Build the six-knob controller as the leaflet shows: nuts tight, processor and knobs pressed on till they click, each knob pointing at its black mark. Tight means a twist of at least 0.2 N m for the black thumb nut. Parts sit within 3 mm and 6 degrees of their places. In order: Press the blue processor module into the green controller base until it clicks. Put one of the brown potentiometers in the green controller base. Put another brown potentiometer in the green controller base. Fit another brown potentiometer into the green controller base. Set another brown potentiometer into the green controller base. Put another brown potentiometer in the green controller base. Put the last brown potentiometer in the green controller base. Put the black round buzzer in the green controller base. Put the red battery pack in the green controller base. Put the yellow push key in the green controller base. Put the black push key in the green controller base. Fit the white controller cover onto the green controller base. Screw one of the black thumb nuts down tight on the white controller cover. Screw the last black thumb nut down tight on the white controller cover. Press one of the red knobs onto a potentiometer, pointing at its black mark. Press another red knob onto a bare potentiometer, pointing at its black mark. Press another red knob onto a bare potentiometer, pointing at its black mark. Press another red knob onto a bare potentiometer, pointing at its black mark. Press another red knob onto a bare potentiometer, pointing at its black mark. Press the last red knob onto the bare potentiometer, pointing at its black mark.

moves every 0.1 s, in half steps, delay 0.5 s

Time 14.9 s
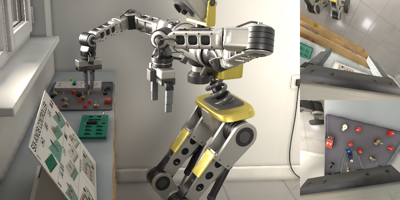C519 R429662738500600500418500443017e471591793 L507629594500600500534500406110e575571570

R518498381499444502500e465488400
R516506387500448500500
R517514393498454499500
R514524409498464499500
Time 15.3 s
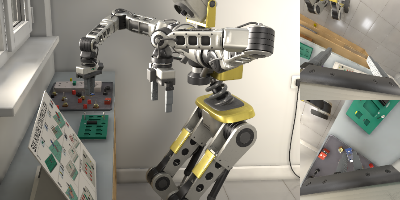C519 R433662712500600500450500414017e458589774 L507629593500600500534500406110e575571570

R509534431499474502500
R506542461499486502500
R502542484
R500530497
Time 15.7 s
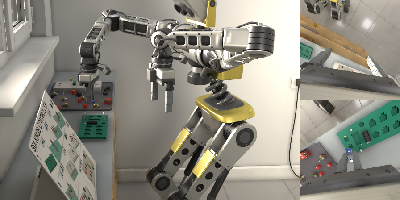C519 R437663687500600501488501401017e452589752 L507629593500600500534500406110e575571570

R500514500
hold
hold
R503500500500498500500
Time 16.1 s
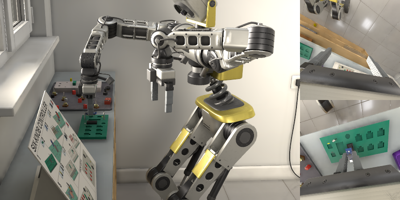C519 R439670674500600500505500400017e450594742 L507629593500600500534500406110e575571570

R504502498
R503506500500498500500
R502510501
R500512500
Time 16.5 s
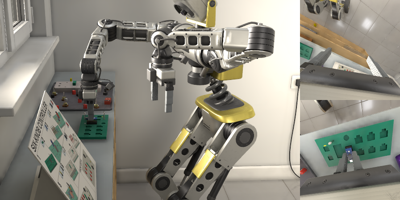C519 R439673674500600500505500400017e450595742 L507629593500600500534500406110e575571570

R500514500
R500514500
hold
hold
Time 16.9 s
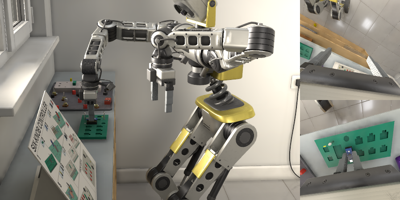C519 R440674674500600500506500400017e450596742 L507629593500600500534500406110e575571570

hold
R500514500
R500518500
hold
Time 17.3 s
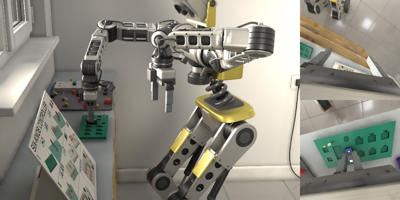C519 R439675674500600500506500400017e450596741 L507629594500600500534500406110e575571570

hold
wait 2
R500506500
R500502500500500500510
R500502500500500500506
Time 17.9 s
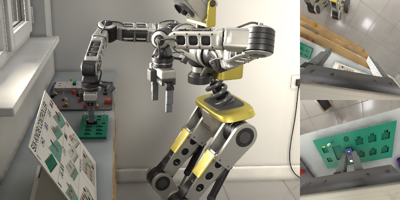C519 R439675674500600500506500400017e450597741 L507629594500600500534500406110e575571570

hold
hold
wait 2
R502464501
R501430508500504500500
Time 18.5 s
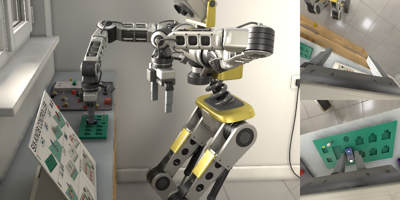C519 R439676674500600500506500400023e450597741 L507629593500600500534500406110e575571570

R498428534500520500500e505456542
R499450566500538500496e509460566
R496474594500556500500
R495492612501568498500
R496502620501574498500
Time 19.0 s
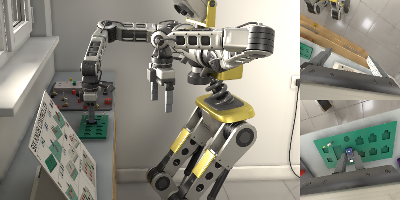C519 R439671674500600500506500400023e451593743 L507629593500600500534500406110e575571570

R496506620500574500500
R496512614500568500500
R496518607501558498500
R497530587501544498500
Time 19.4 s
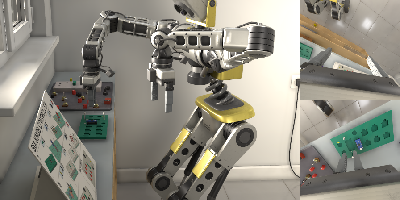C519 R439661690500600500473500404019e454587761 L507629593500600500534500406110e575571570

R497536564500530500500e529512541
R500526536500514500500
R500510513
R500504503
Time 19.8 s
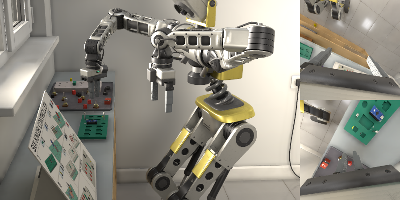C519 R438663715500600499428499430019e463590783 L507629593500600500534500406110e575571570

hold
hold
hold
R500522500
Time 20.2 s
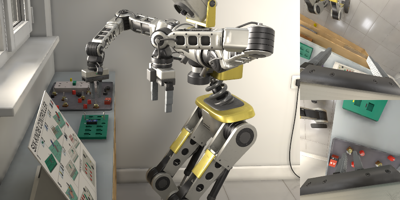C519 R438669727500600499417499445019e468592790 L507629593500600500534500406110e575571570

R500542500
R497536500
R498514499
R500502500
hold
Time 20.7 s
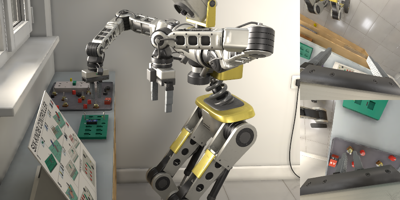C519 R438669727500600499417500444019e467593789 L507629593500600500534500406110e575571570

hold
hold
R500500500500500500481
hold
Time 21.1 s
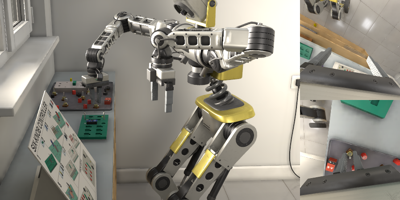C519 R438675727500600500417500444019e467594788 L507629593500600500534500406110e575571570

hold
hold
hold
hold
R501464498
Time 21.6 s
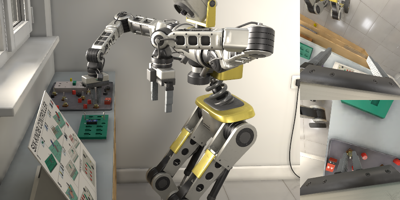C519 R438675727500600500417500444005e467594788 L507629593500600500534500406110e575571570

R502430491501504498500
R505424468501514498500
R509440438500528500500
R513458410500540500500e460468432
R517476393500548500500
R517488383500554500500
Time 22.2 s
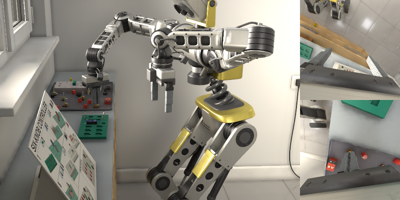C519 R438670727500600499417500445005e468592789 L507629593500600500534500406110e575571570

R518496381498556499500
R520498383498556499500
R517498383499556502500e479488389
R518498384499554502500
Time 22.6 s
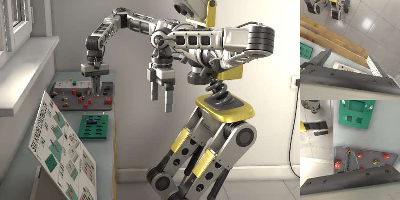C519 R440659712500600500406500466005e460586776 L507629593500600500534500406110e575570570

R516502387499552502500
R516514397500544500500
R514526412500532500500
R510538439497520500500
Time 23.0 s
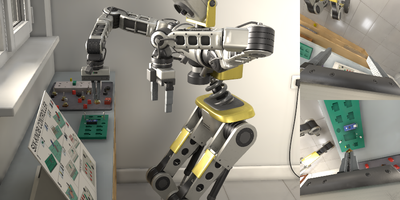C519 R444658686501600500400501506005e453584752 L507629593500600500534500406110e575570570

R503544467497512500500
R500548487
R500544497
R500528500
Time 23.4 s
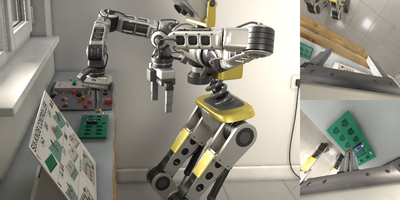C519 R447659663500600501409500541005e452586730 L507629593500600500534500406110e575570570

R499512502
hold
hold
R500500500
